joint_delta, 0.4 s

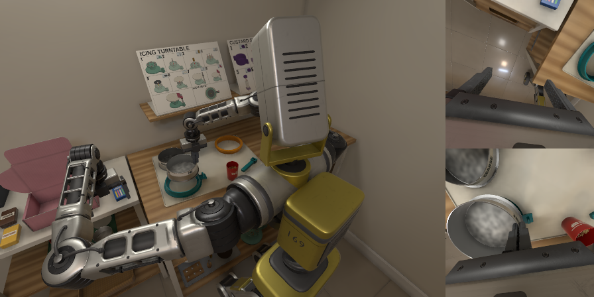R joints 103 1 -115 64 -66 75 -110, 511 14 112, 0 0 -100, -24 -97 0, 2. L joints 71 67 -57 93 83 -106 23, 440 400 163, 0 0 -100, 0 -100 0, 110. Torso joints 394. Base. Camera -177 375 725, 65 -49 -58, -62 -79 -2

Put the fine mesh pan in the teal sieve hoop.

R480475501489486496451498 B500500500
